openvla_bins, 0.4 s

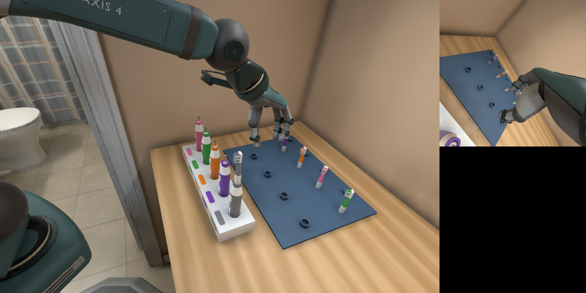R 111 -18 505, 7 88 48, 84 -31 44, 48, tips 15 15 125, 21 78 126, 4 79 125. Base. Camera 485, 2 -79 -61

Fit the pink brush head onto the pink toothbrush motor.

173 131 148 102 108 85 65 128 134 128 128 122 128 128 122 128 128 128 128
